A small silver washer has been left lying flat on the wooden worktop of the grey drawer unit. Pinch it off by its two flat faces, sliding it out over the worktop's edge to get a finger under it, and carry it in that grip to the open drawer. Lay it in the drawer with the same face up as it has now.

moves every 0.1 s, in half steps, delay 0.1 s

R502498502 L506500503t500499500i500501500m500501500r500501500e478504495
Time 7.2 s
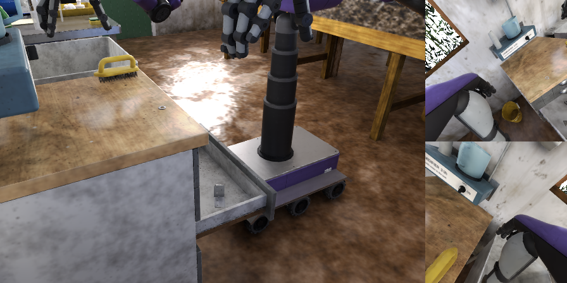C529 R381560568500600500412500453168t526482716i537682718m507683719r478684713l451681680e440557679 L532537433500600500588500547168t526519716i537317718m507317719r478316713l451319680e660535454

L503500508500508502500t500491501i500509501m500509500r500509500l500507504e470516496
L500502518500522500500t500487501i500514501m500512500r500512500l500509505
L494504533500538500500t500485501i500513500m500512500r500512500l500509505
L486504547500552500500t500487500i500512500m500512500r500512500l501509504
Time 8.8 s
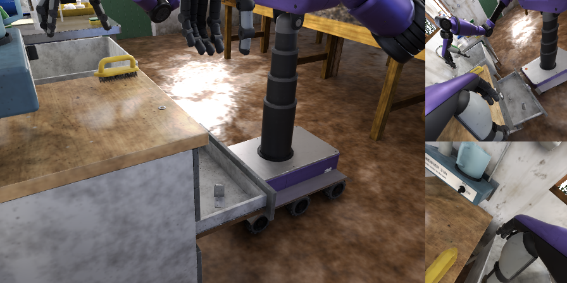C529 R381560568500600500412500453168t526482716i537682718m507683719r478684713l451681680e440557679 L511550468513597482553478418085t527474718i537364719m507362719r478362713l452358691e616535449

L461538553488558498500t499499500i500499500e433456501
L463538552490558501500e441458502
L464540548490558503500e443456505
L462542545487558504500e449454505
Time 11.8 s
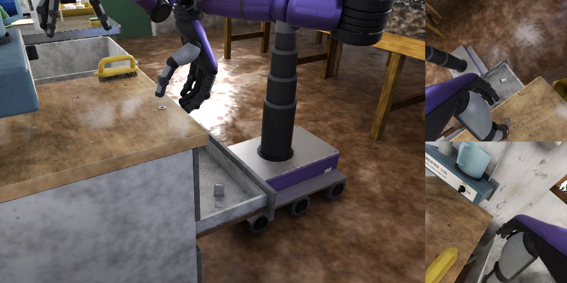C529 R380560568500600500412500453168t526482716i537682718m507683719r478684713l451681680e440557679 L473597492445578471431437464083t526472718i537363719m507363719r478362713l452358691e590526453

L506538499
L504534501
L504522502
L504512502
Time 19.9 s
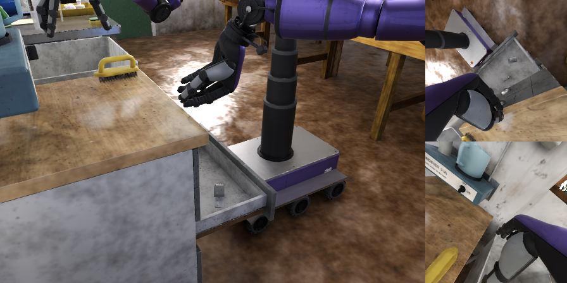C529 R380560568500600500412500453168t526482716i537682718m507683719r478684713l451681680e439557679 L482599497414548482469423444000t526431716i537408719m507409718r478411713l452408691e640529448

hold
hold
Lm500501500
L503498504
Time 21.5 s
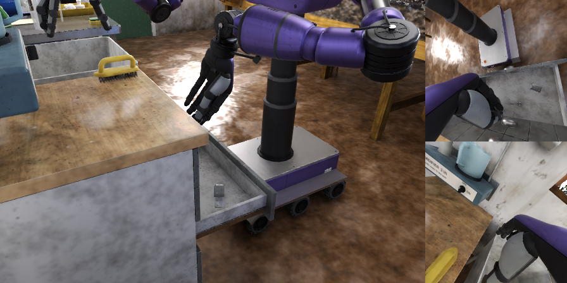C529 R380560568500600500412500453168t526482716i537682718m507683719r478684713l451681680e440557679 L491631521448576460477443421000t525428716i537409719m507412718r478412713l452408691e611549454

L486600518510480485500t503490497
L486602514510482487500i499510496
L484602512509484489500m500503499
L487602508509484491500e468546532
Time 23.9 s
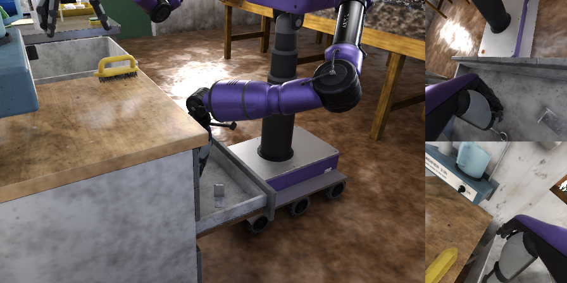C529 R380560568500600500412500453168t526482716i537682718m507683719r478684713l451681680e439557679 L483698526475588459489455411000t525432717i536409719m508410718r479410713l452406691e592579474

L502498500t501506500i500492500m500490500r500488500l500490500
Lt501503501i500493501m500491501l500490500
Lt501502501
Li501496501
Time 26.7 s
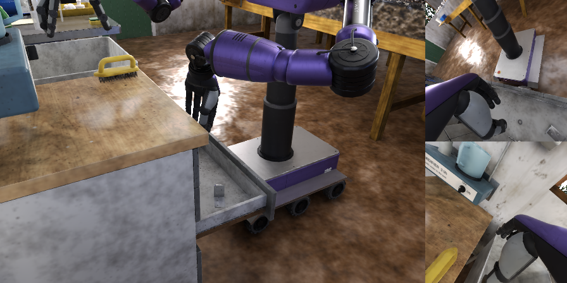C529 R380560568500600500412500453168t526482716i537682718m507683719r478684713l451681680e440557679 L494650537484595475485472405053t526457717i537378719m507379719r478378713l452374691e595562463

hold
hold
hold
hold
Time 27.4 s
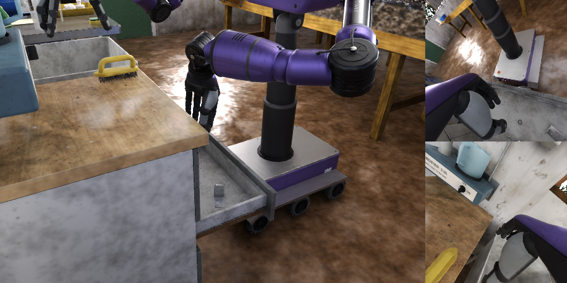C529 R380560568500600500412500453168t526482716i537682718m507683719r478684713l451681680e440557679 L494650537484595474485472405053t526457717i537378719m507379719r478378713l452374691e595562463

done
